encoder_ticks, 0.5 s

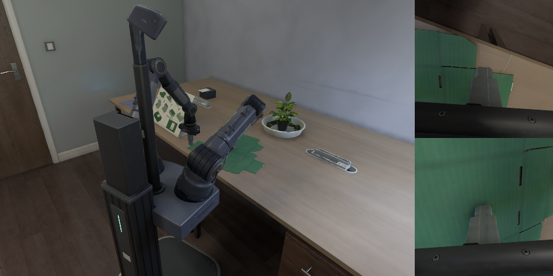R joints -2 65 15 81 -10 33 16, 534 34 16, 1 48 -88, 0 88 48, 0. L joints -12 39 -12 108 -21 37 20, 445 184 71, 0 0 -100, 0 100 0, 0. Torso joints 481. Base. Camera -651 -725 848, 72 52 -46, 58 -81 0
2026,2791,2219,2972,1939,2422,2229,0,1906,2493,1910,3272,1809,2467,2277,0,481,0,0,2048

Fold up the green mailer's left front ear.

2026,2804,2210,2970,1935,2417,2229,0,1931,2592,1895,3268,1798,2366,2284,0,480,0,0,2048
